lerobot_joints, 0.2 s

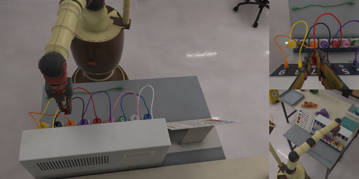R joints -2 22 50 20 0 89 -13, 755 27 1006, -2 0 -100, -26 96 0, 13. Torso joints 89. Base. Camera 1243 291 1904, -57 1 -82, -10 99 8
{"j1.pos": -2.1, "j2.pos": 21.8, "j3.pos": 50.0, "j4.pos": 19.9, "j5.pos": -0.2, "j6.pos": 89.0, "j7.pos": -13.1, "grip.pos": 10, "t1.pos": 88.7, "forward.pos": 0.0, "left.pos": 0.0, "turn_left.pos": 0.0}

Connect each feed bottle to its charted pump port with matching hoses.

{"j1.pos": -2.3, "j2.pos": 27.0, "j3.pos": 48.8, "j4.pos": 18.6, "j5.pos": -0.1, "j6.pos": 85.4, "j7.pos": -12.9, "grip.pos": 0, "t1.pos": 88.7, "forward.pos": 0.2, "left.pos": 0.0, "turn_left.pos": 0.0}
